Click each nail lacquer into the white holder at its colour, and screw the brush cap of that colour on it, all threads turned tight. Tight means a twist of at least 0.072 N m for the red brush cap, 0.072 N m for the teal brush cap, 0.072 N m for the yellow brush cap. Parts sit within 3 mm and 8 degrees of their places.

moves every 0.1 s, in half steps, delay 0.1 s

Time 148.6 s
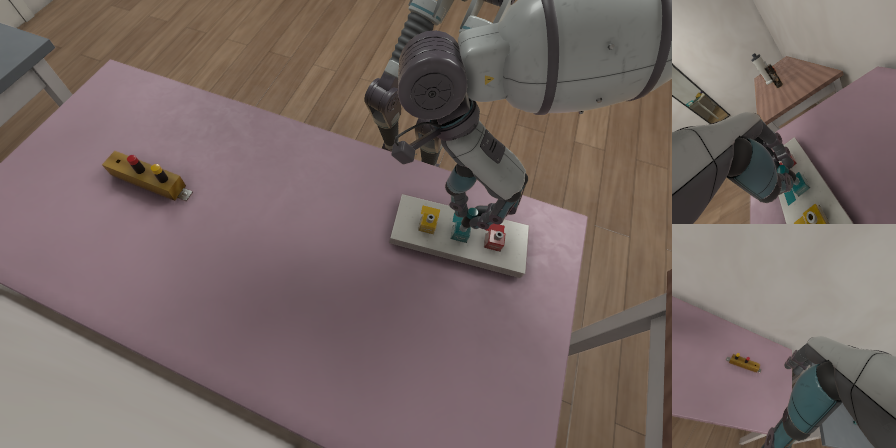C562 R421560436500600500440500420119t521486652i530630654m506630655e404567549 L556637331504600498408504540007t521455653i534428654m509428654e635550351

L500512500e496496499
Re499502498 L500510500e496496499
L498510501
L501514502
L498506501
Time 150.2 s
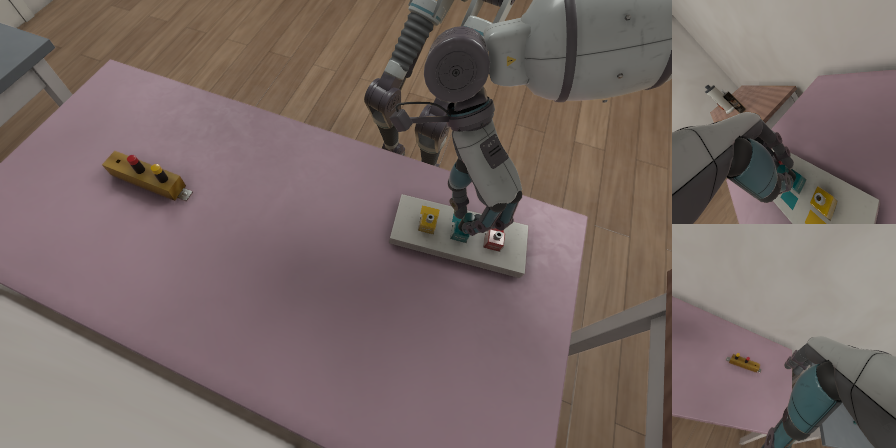C562 R421560436500600500440500420119t521486652i530630654m506630655e404567549 L556641331502600497443504582006t521455653i534428654m508427654e644549353

L504502505498604501500e627528558
L506500504499604503500
L505500502499602503500
L505500502499594503500
L505500502499586503500e580516558
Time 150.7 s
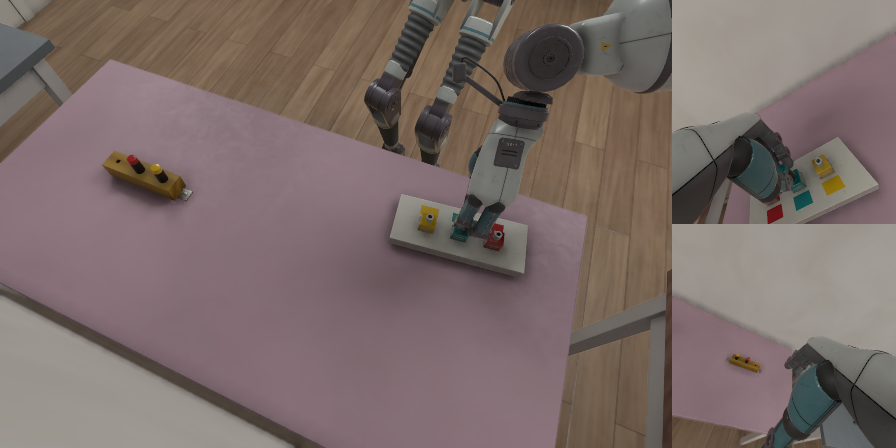C562 R421559436500600500440500420119t521486652i530630654m506630655e404568549 L556641332500600496533503594006t521455653i534428654m509427654e674555368

L504500501501576504500
L504500501501566504500
L504500499501558502500
L504500499501554502500
L503500497501554502500
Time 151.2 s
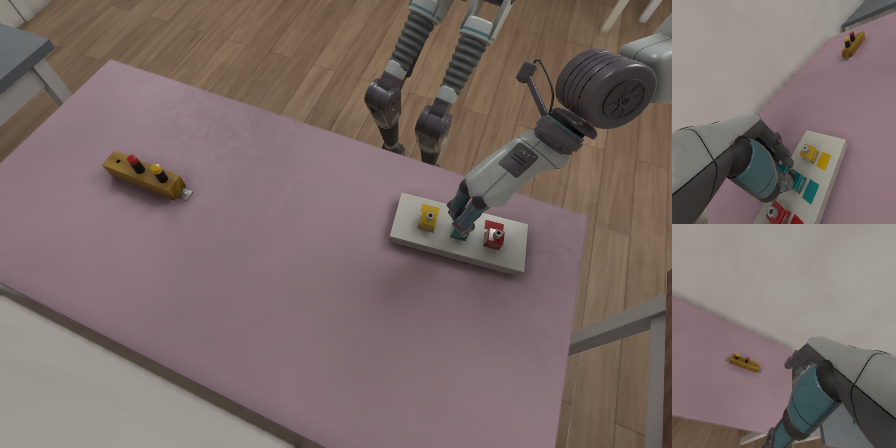C562 R421560436500600500440500420119t521486652i530630654m506630655e404567549 L557642332498600498582503557006t521455653i534428654m509427654e687558378

L503500497501554502500
L503500497500552500500
L503500497500552500500
L503500497502554499500e480508486
L503500497502558499500
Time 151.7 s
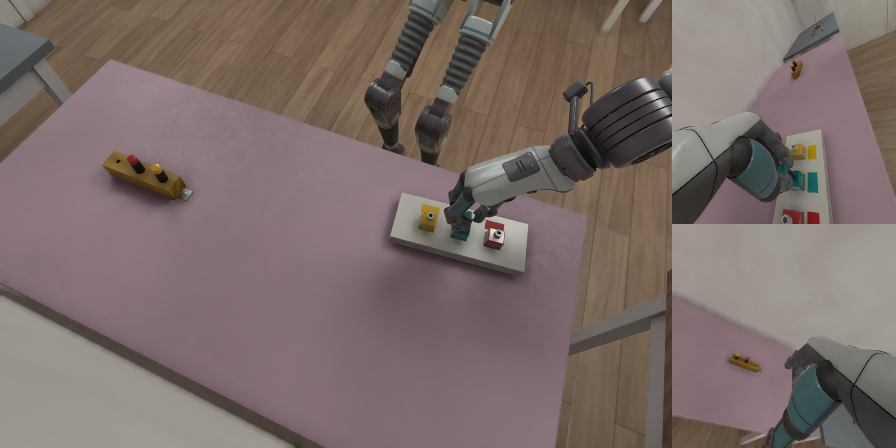C562 R421560436500600500440500420119t521486652i530630654m506630655e404567549 L557641332496600499599504511006t521454653i534428654m509427654e686557377

L503500497503562501500
L501500496500570500500
L501502496500582500500
L501502496502584499500
L499502496501574497500
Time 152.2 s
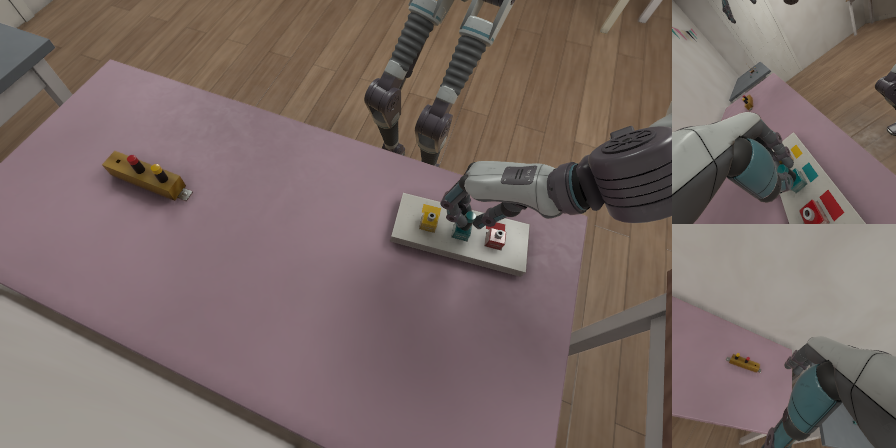C562 R421559437500600500440500420119t521486652i530630654m506630655e404568549 L558641331495600501586505449006t521454653i534428654m509427654e675559369

L499502498501554497500
L499500498501528497500
hold
hold
L502500499500500500500
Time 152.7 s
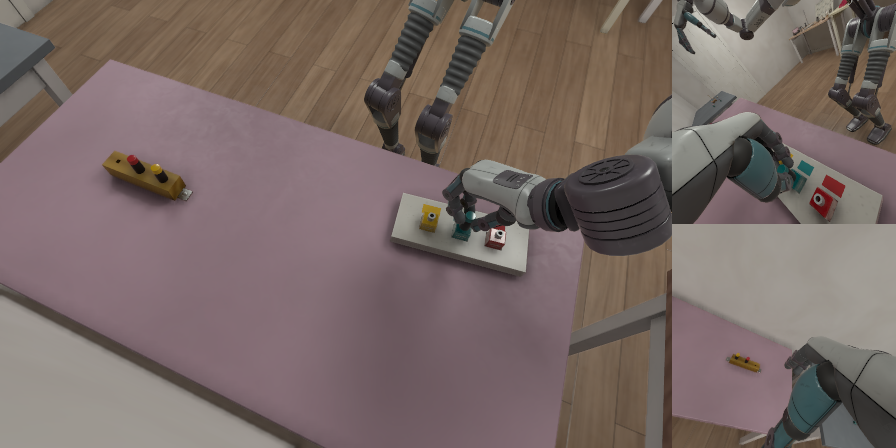C562 R421560436500600500440500420119t521486652i530630654m506630655e404568549 L558641331497600503565504425006t521454653i534428654m509427654e665560362

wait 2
L500500500500498500500t501491497i499506498m500506498
L500502500500496500500t500498500i500501500m500501500
Lt500501500i500499500m500499500
hold
L502502499500496500500i500499500m500499500
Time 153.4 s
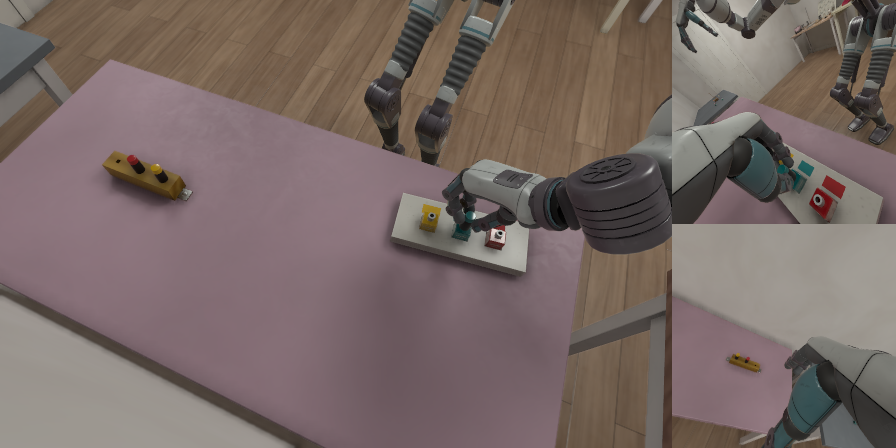C562 R421560437500600500440500420119t521486652i530630654m506630655e404568549 L558641331497600503567504426009t521456653i534427655m509426655e665560362

L500500500500488500500t500501500i500499500m500499500
L501500502499468498500t500504500i500496500m500496500
L501500504499448498500t501510500i500491500m500491500
L499498504499432498500i499491500m500493500e555494535
L499498503499424498500t501505500i499496500m500497500
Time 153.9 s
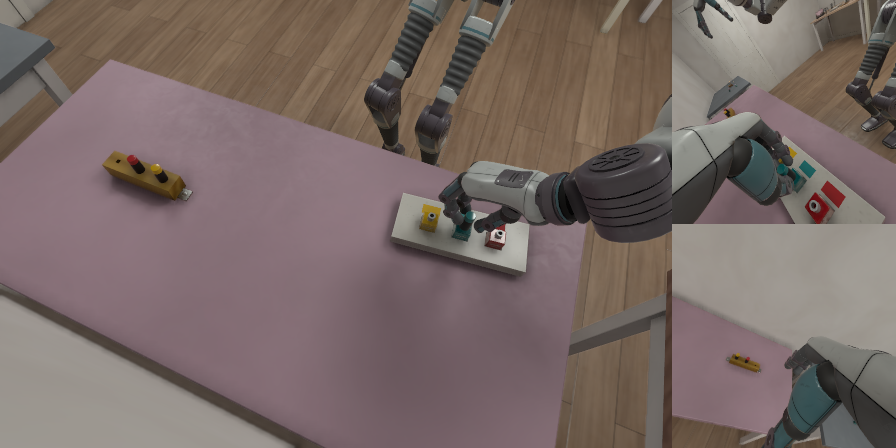C562 R421560436500600500440500420119t521486652i530630654m506630655e404568549 L558642331498600502581503442019t521461653i534422654m509421654e671560365

L497496503498424501500
L497498503498430501500i500501500
L497498503499436498500
L498498501499440498500
L498498501498442501500
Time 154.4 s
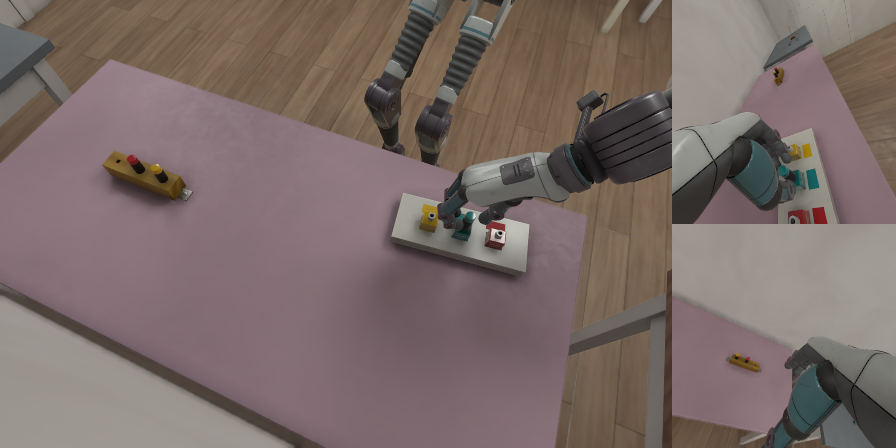C562 R421560437500600500440500420119t521486652i530630654m506630655e404567549 L557642332501600501600499503027t522466653i533418654m509418654e683559374

L499498503499442503500
L499500503500442500500e511494507
L499500503500440500500
L496498501498436501500
L498500501498434501500
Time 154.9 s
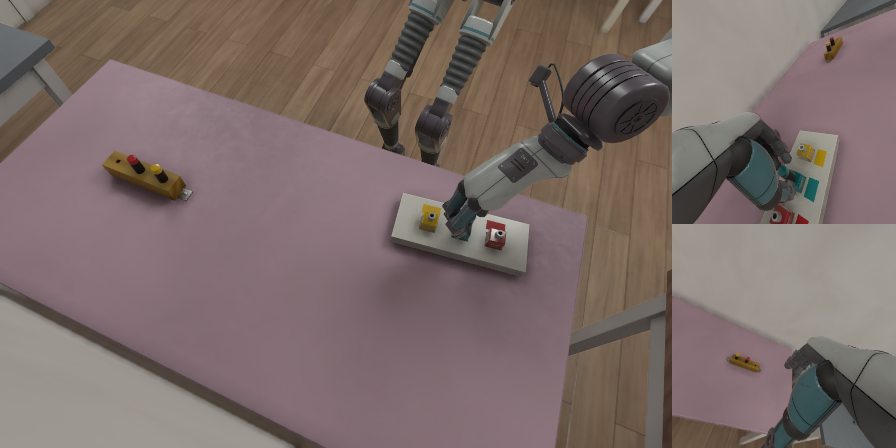C562 R421559436500600500440500420119t521486652i530630654m506630655e404567549 L557641332500600501584499554027t522466653i533418654m509418654e686559377

L496500501497430499500
L498500501499422498500
L496500499499416498500
L496500499499408498500e418496443
L496502499499400498500
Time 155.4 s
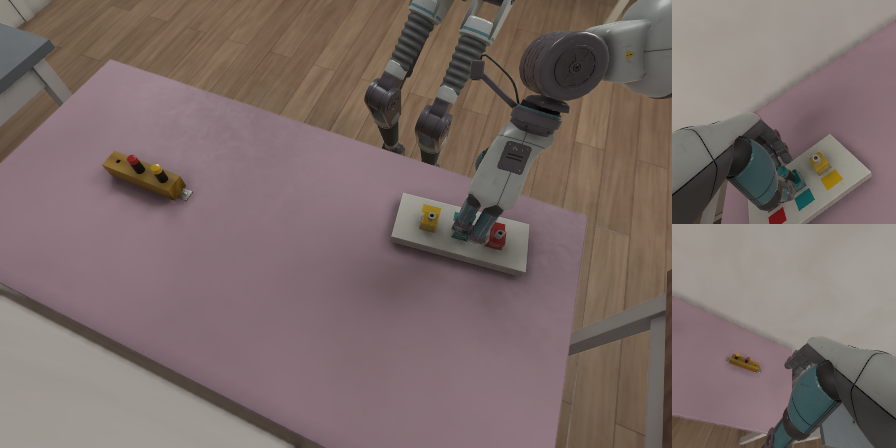C562 R421560436500600500440500420119t521486652i530630654m506630655e404567549 L557641332499600501531499595027t522466653i533418654m509418654e678560370

L496502499499396498500e390494436
L496502499501396496500
L497500499502398495500
L498502501502402495500e403512461
L498500501501418496500
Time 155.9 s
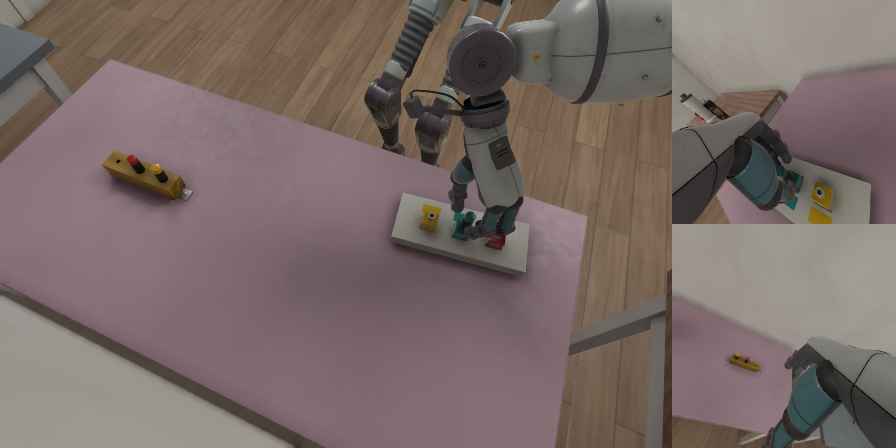C562 R421560436500600500440500420119t521486652i530630654m506630655e404567549 L556641331498600500442499582027t522466653i533418654m509418654e653560356

L498500501501438496500
L501500502503466497500
hold
hold
hold
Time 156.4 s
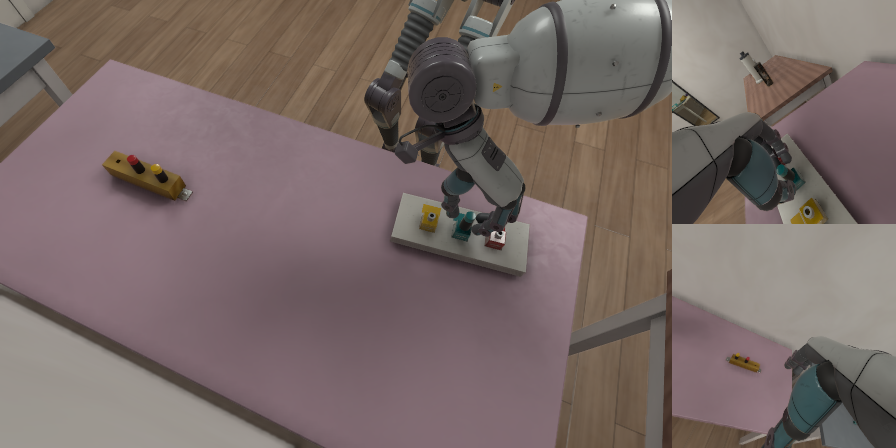C562 R421560436500600500440500420119t521486652i530630654m506630655e404567549 L556641331500600500412500547027t522466653i533418654m509418654e641563352

L503500501499502498500t500499500i500501500m501502500
L505500502500504500500t500496500i500504500m501505500
L505500502500504500500i500504500m500505500
L503500501500504500500t500496500i500505500m500505500
L500500500500508500500t500497500i500505500m500505500e503494501
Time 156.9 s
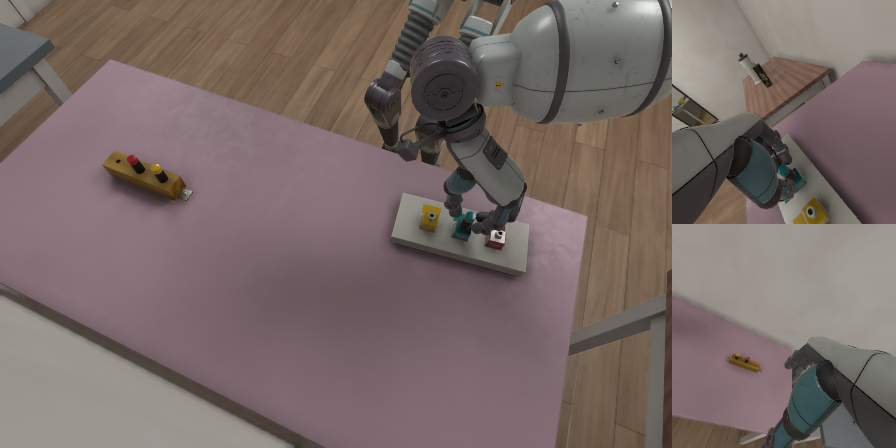C562 R421560436500600500440500420119t521486652i530630654m506630655e404567549 L557641332500600500413500549021t522463653i533421654m509422655e642563352

L500500500500516500500t500497500i500505500m500505500e510490503
L500500500500534500500t500497500i500505500m500505500
L503502501500556500500t499497500i500501500m500501500
L502500499500578500500t499497501i500499500m500499500e568488524
L502500499500594500500t500501500i500502499m500501499
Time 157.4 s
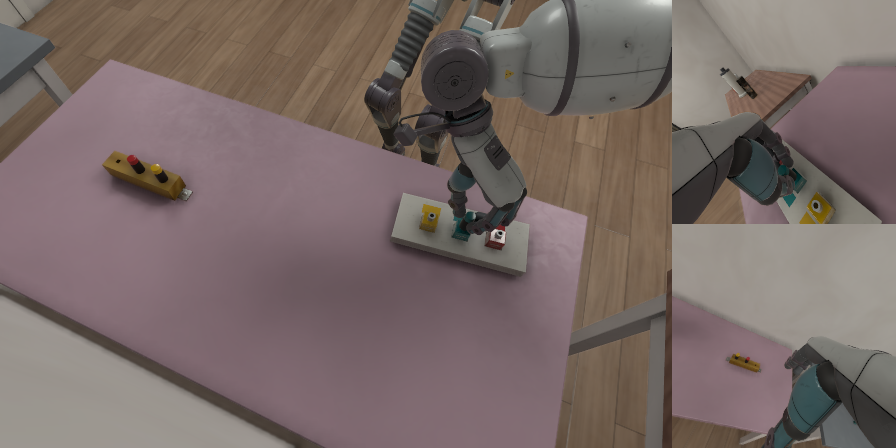C562 R421560436500600500440500420119t521486652i530630654m506630655e404567549 L557641332501600500428500569011t522458653i534426655m509428655e647561354

L502500499499600503500t501494498i499506498m500505498e600490547
L504500499499602503500t502487496i499509498m499508497
L502498499501602502500t502482494i498509497m499509496
L502498499501600502500
L504498499499592504500t502482494i498509497m499508497
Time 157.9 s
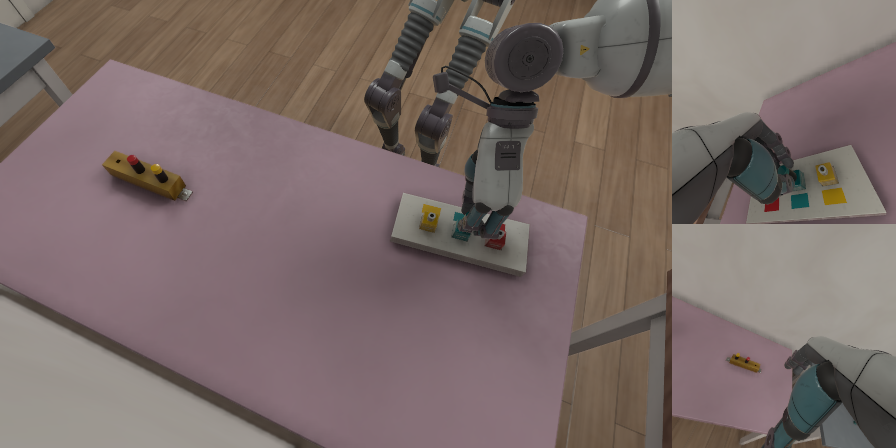C562 R421560436500600500440500420119t521486652i530630654m506630655e404568549 L557642332502600501509499600007t522457653i534428654m509430654e671559366

L503498497499584504500e562500548
L501498497501576504500t501483494m500508497
L501498496501568502500i499510497
L501498497501562502500
L501500497503560501500
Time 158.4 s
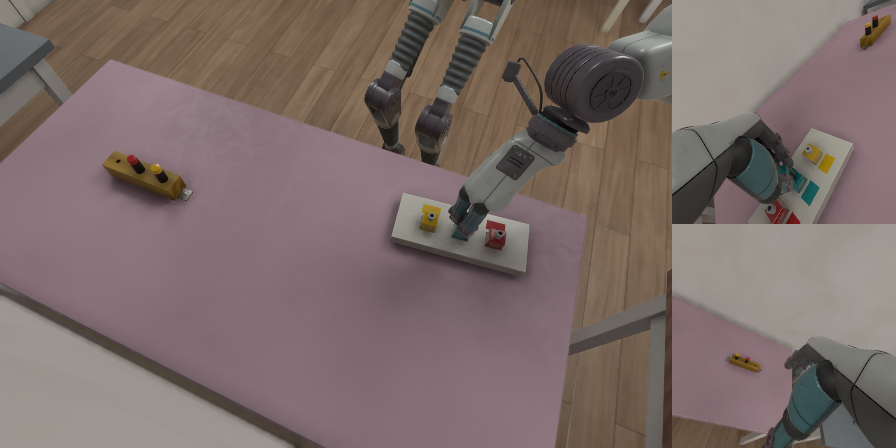C562 R421560436500600500440500420119t521486652i530630654m506630655e404567549 L557642331502600500575499566007t522457653i534428655m509431654e685560376

L501500496503560501500
L501498496503558501500
L501498496503558501500e484490485
L499500496503560501500
L499500496502562499500
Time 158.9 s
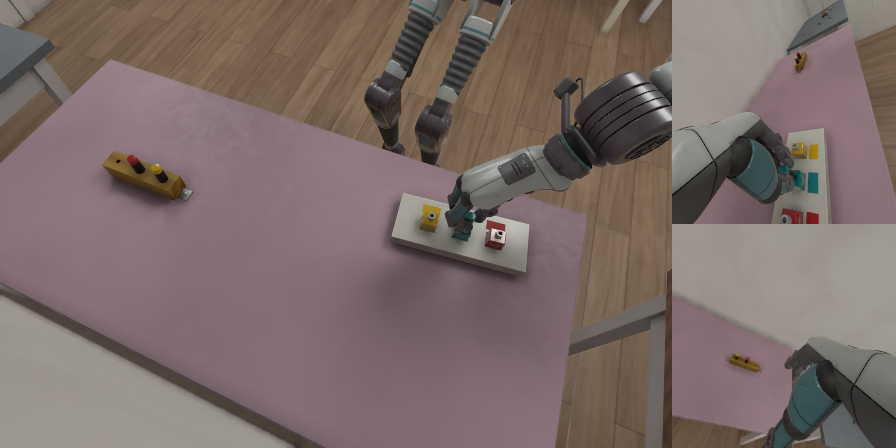C562 R421560436500600500440500420119t521486652i530630654m506630655e404567549 L557642331501600500599499517007t522456653i534429655m509430654e684559375

L499500498502564499500
L499500498502572499500
L497500499501584497500
L497500499501584497500e425496451
L497500499501572497500
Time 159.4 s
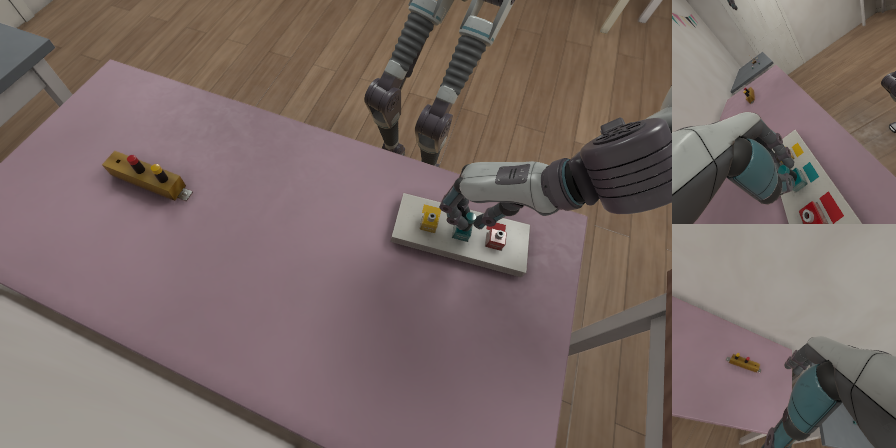C562 R421560436500600500440500420119t521486652i530630654m506630655e404567549 L557642331500600499589499454007t522456653i534429655m509430654e673560367

L497500499501550497500
L497500499501524497500
hold
hold
L500500500502500499500
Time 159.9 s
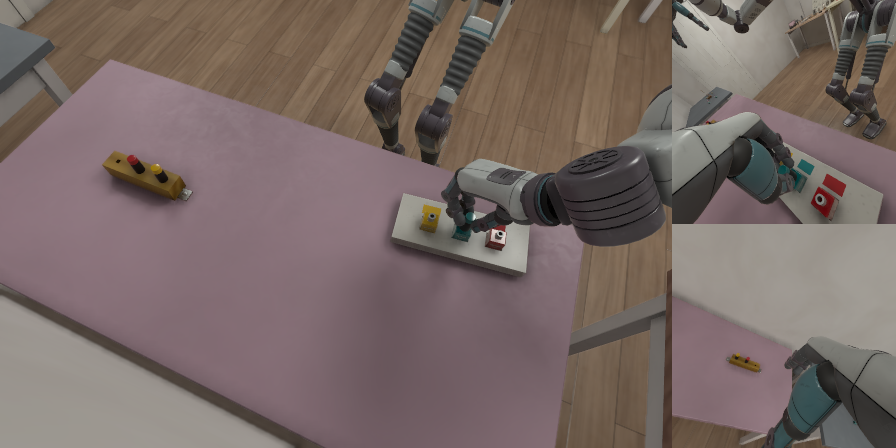C562 R421560436500600500440500420119t521486652i530630654m506630655e404567549 L557642331500600499565499424007t523457653i534429655m509431654e664559361

hold
hold
L500500500499498498500t500490497i499505498m500504498
L500500500499496498500t500499500i500501500m500501500
Lt500501500i500499500m500499500
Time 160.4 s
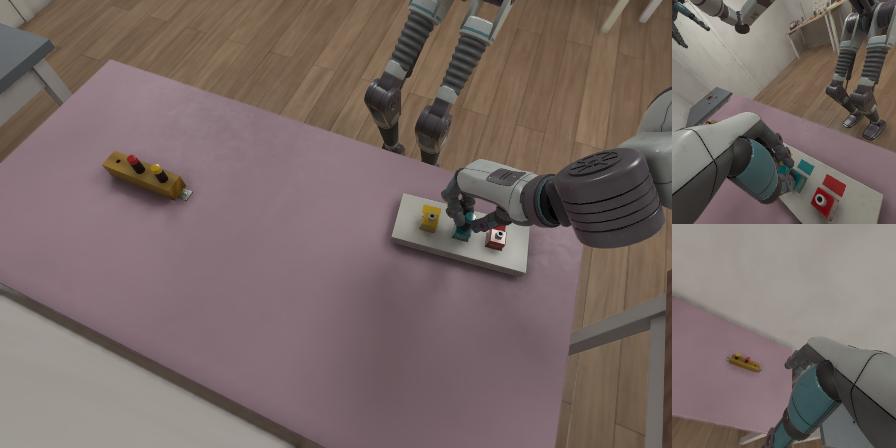C562 R421560436500600500440500420119t521486652i530630654m506630655e404568549 L557642331501600500565499424007t522457653i534429655m509431654e663559361

L500500500500498500500
L500500500500496500500t500500499i500499500m500499500
L500500500500488500500t500501500i500499500m500499500
L500500500500470500500t500504500i500495500m500495500
L502500499500448500500t500507500i500492499m500490499
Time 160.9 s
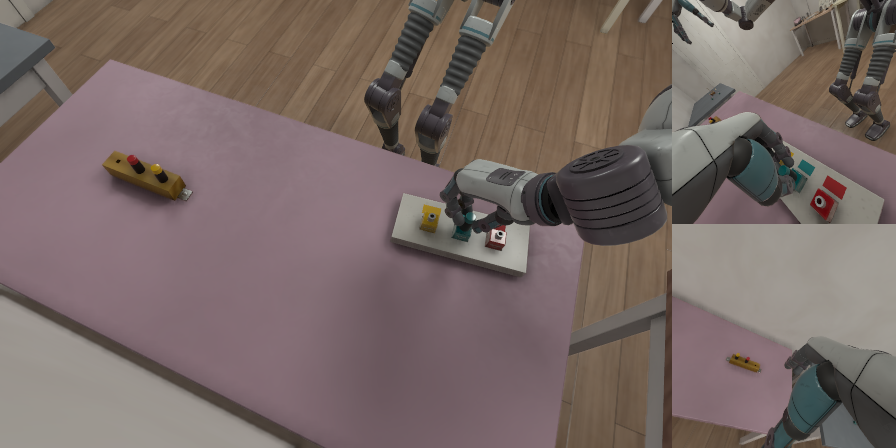C562 R421560436500600500440500420119t521486652i530630654m506630655e404568549 L557642331501600500569499428011t522459653i535427655m509429655e665559362

L503498501501430502500t499505500i499494500m500492500e563494539
L504498501499420503500t499502500m500496500
L503496501499420503500t499499500i499500500
L501498502499428503500
L499498503499434503500
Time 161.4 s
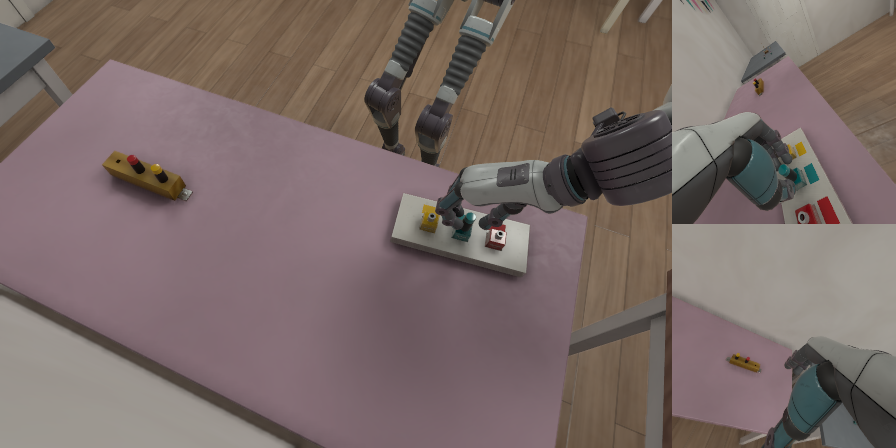C562 R421560437500600500440500420119t521486652i530630654m506630655e404567549 L558642331502600500598498481025t521465653i534420655m509420654e678559371

L501498502499436503500
L501498502499438503500
L501498502498440501500
L501500502498440501500
L499500503498438501500
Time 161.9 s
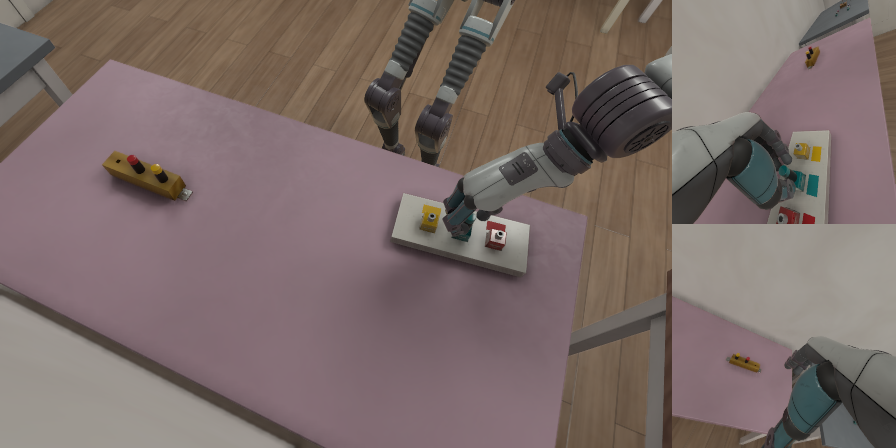C562 R421560436500600500440500420119t521486652i530630654m506630655e404567549 L558642331501600501592499538023t521464653i533420654m509420654e686560377

L499500503498436501500
L498500501498434501500
L497500499498426501500e469494473
L498500501499418498500
L496498501499412498500
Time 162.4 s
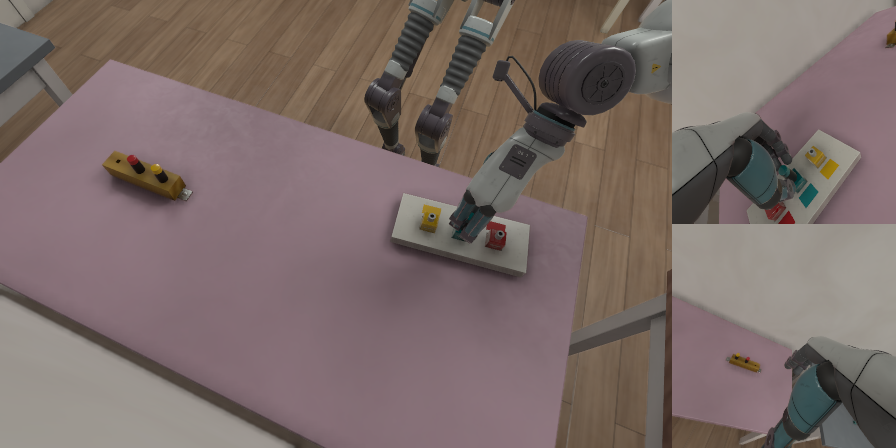C562 R421559436500600500440500420119t521486652i530630654m506630655e404567549 L558642331500600501554499584023t521464653i533420654m509420654e683560375

L496502501499404498500e414494439
L496502499499398498500
L496500501499396496500
L496500501501396496500e386506443
L498500501501396496500
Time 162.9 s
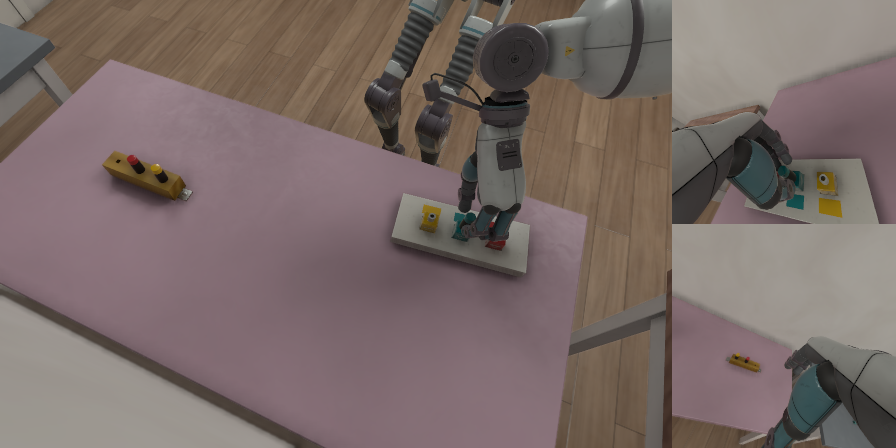C562 R421560436500600500440500420119t521486652i530630654m506630655e404567549 L557642332499600501469499595023t521464653i533420654m509420654e662560360

L498502501501404496500e408506463
L498502501501422496500
L498498501501448496500
L500498500501476497500
L500500500501492497500
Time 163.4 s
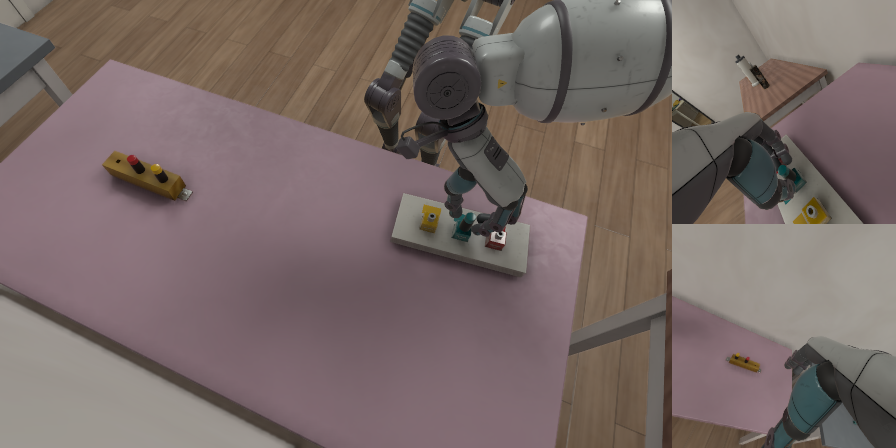C562 R421560436500600500440500420119t521486652i530630654m506630655e404567549 L557642332500600500412500548023t521464653i533420654m509420654e643562352

hold
hold
L500500500500504500500t500498500i500502500m500502500
Lt500496500i500504500m500504500
L502500499500504500500t500496500i500504500m500504500
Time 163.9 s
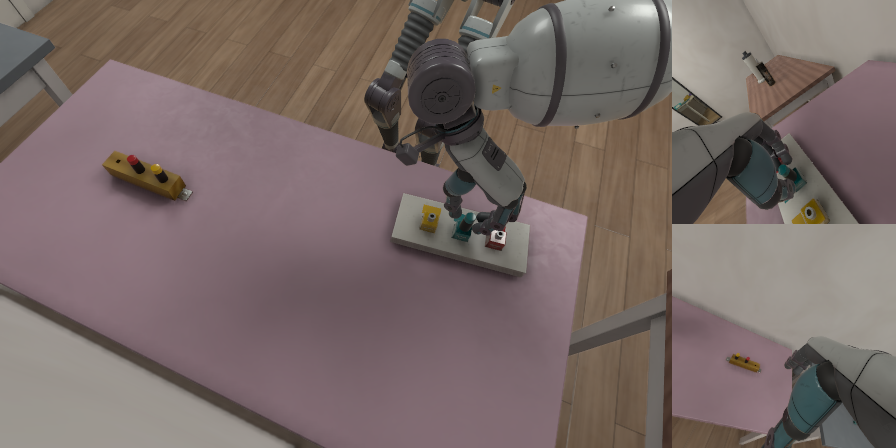C562 R421560436500600500440500420119t521486652i530630654m506630655e404567549 L557642332501600500411501546023t521464653i533421654m509420654e641563352

L500500500500504500500t500496500i500504500m500504500
L500500500500508500500t500497500i500504500m500504500
L500500500500516500500t500497500i500505500m500504500
L500500500500534500500t500497500i500499500m500505500
L500500500500556500500t500501500i500501500m499500500e543488514
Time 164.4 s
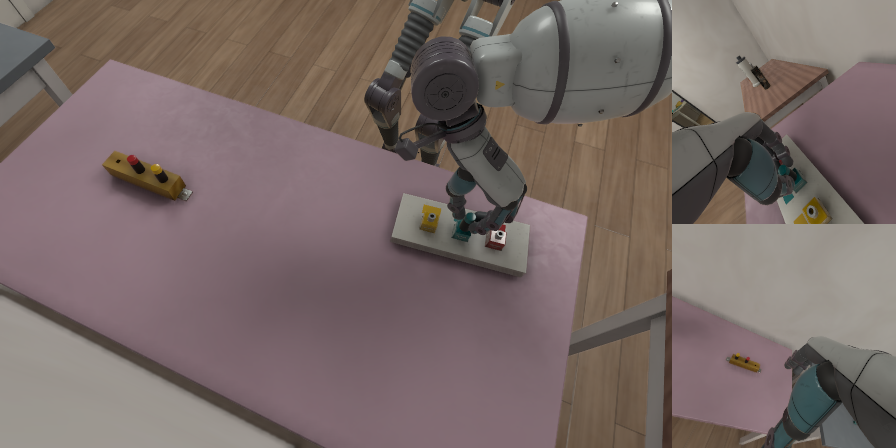C562 R421560436500600500440500420119t521486652i530630654m506630655e404567549 L557642331501600500415501553011t521458653i534426655m509427654e643563353

L503500501500580500500t501494499i499505499m500502499
L503500501499594503500t501487496i499508497m500505497e588484537
L503500501499600503500t502482494i498510497m500508496
L502500499499602503500
L504500499499602503500m499509496
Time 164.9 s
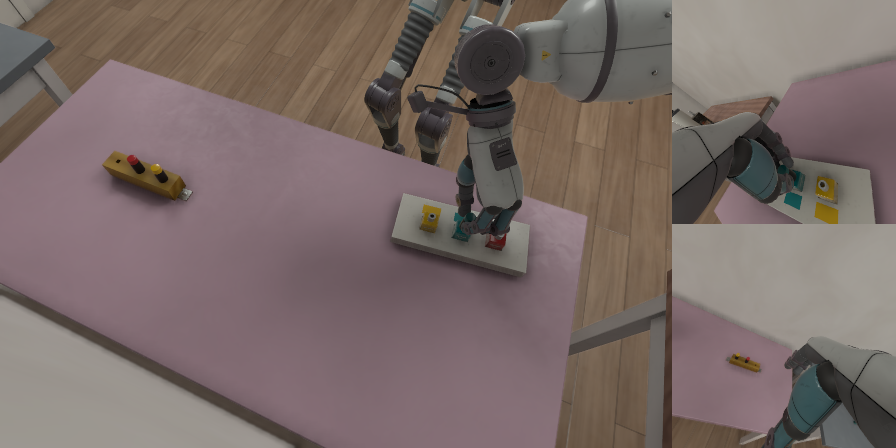C562 R421560436500600500440500420119t521486652i530630654m506630655e404567549 L557642332501600500471500596007t521456653i534428654m509428654e661560360

L504500499499600503500i499509497e598502565
L503500497501592502500
L501500497501584504500
L501500497501576504500
L501500497501568504500
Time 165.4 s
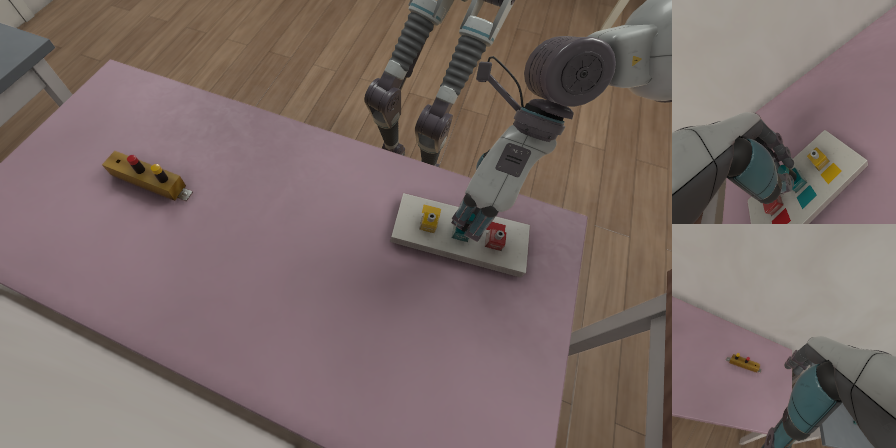C562 R421560437500600500440500420119t521486652i530630654m506630655e404567549 L557642331502600500555499584007t522456653i534428655m509429654e682560374

L501500497501562502500
L501500497501558502500
L499500496501558502500e499490496
L499500496503558501500
L499500496502558499500m500507497
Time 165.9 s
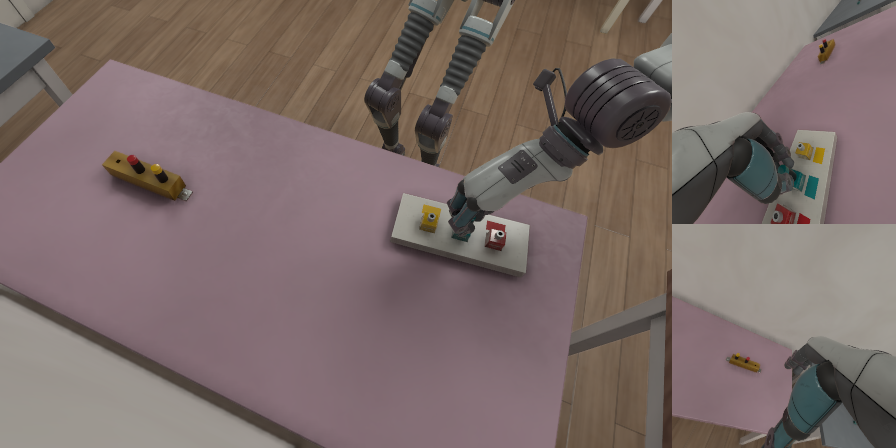C562 R421560436500600500440500420119t521486652i530630654m506630655e404567549 L558642331500600499592500539006t522456653i534428655m509429654e686560377

L499500498502560499500
L499500498500562500500
L497500499502564499500
L497500499502570499500
L497502499501582497500e434498453
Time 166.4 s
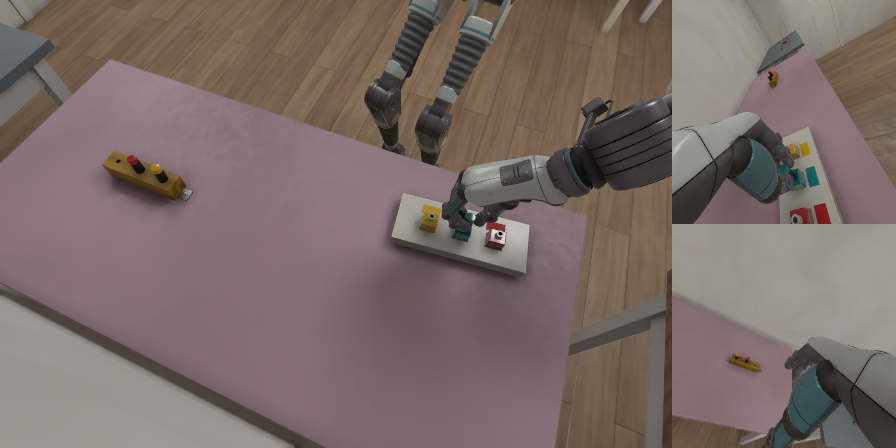C562 R421560436500600500440500420119t521486652i530630654m506630655e404567549 L557642331500600499599500484006t522456653i534428655m509429654e680560372

L497502499501586497500
L497502499501576497500
L498502501501556497500
L498500501501530497500
hold
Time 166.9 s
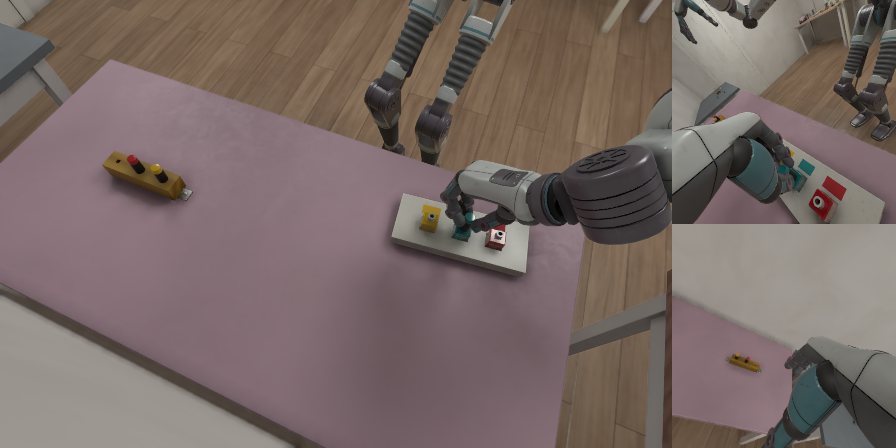C562 R421560436500600500440500420119t521486652i530630654m506630655e404567549 L557642330499600500568500426006t522456653i534428655m509430654e665560362

Lt500484495m499506498
Lt500486495i498508497m499505498
Lt500492498i499505499m500503499
L498502501502498499500t500498500i500501500m500501500
L498502501500496500500t501500500i500499500m501500500e503492501
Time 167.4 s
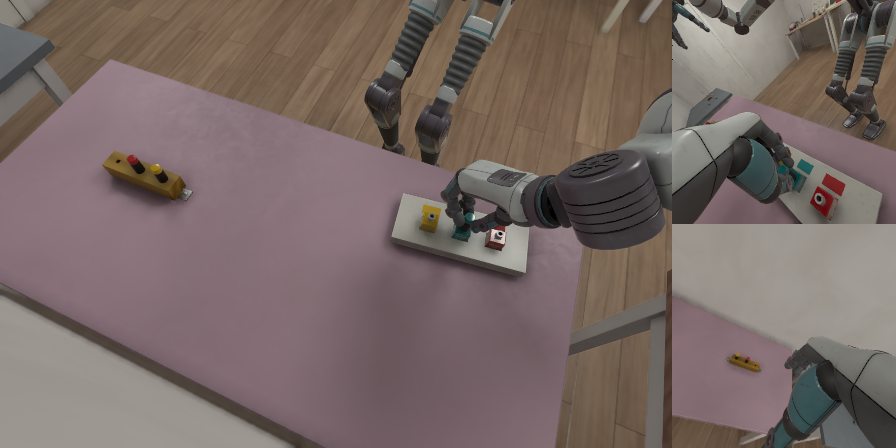C562 R421560436500600500440500420119t521486652i530630654m506630655e404567549 L557642331500600500565500424007t522456653i534428655m509430654e664560361

L500502500t500500499m500499500
L500502500500498500500i500499500m500498500
L500502500502494499500t500500499i500499500
L500500500500484500500t500503500i500496500m500495500
L501500502500466500500t500506501i500492500m500493500
